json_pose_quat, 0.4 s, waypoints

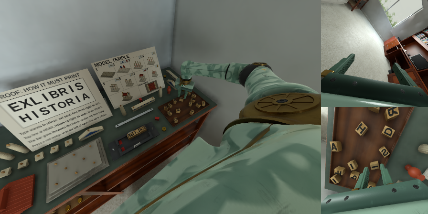R 442 -488 854, -2 0 -100, 88 47 -1, 32. L -32 376 627, -91 34 -25, 10 75 65, 110. Base. Head -38 51. Camera 121 -47 1382, 49 -39 -78, -62 -79 0
{"right": {"position": [0.442, -0.488, 0.854], "rotation": [0.006, -0.515, -0.857, 0.005], "gripper": 0.032}, "left": {"position": [-0.032, 0.376, 0.627], "rotation": [0.522, 0.148, -0.776, -0.321], "gripper": 0.110}, "base": [0.000, 0.000, 0.000], "head": [-0.663, 0.893]}

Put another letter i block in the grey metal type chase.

{"right": {"position": [0.441, -0.487, 0.832], "rotation": [0.006, -0.511, -0.860, 0.005]}, "left": {"position": [-0.032, 0.376, 0.626]}}
